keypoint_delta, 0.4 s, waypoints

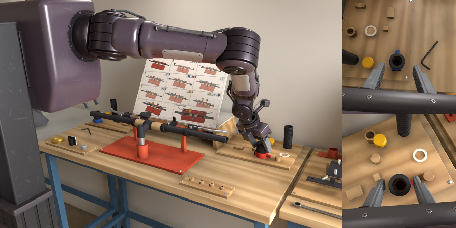R 303 505 1075, 41 86 31, 60 0 -80, 53. L -425 449 1554, 42 86 -30, -56 -1 -83, 54. Base. Camera 545, -2 32 95, 100 5 0

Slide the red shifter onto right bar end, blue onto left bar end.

R500499500500499500500499500 L500509504501501501500501502 B500500500
